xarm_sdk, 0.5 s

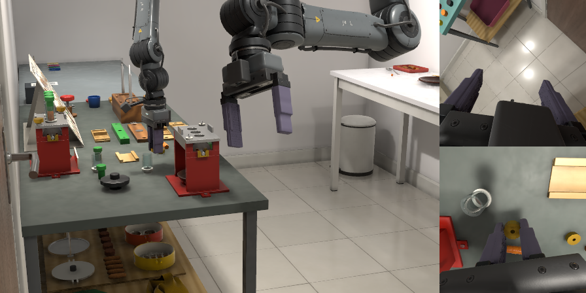R 269 -382 58, 0 0 -100, -6 -100 0, 25. L 527 493 327, 18 44 -88, 29 -88 -37, 94. Base. Camera 1136 1326 593, -52 -81 -27, -84 54 0
right.set_servo_cartesian([269.1, -382.1, 57.6, 180.0, -0.2, -3.4])
right.set_gripper_position(226)
left.set_servo_cartesian([526.9, 493.0, 327.2, -157.0, -16.5, 11.6])
left.set_gripper_position(850)
base.move(0.0, 0.0, 0.0)

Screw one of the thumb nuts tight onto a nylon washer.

right.set_servo_cartesian([273.6, -355.9, 149.4, 180.1, -0.2, 28.1])
right.set_gripper_position(12)
left.set_servo_cartesian([527.3, 492.7, 327.3, -157.0, -16.5, 11.6])
